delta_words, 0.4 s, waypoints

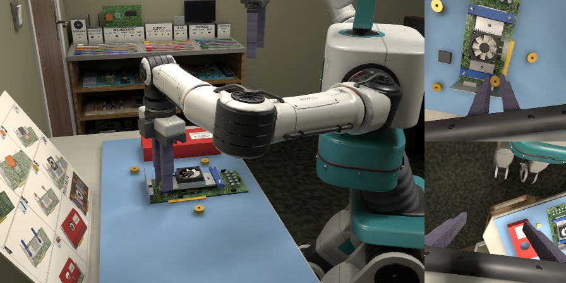R 124 267 1227, 0 100 0, -26 0 -97, 128. L -107 486 848, 0 100 0, 55 0 -83, 20. Base. Camera 1393, 0 41 91, 100 0 0

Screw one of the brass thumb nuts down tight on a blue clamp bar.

R right 0 L down 2 away 1 cw 53 close 8 B500500500
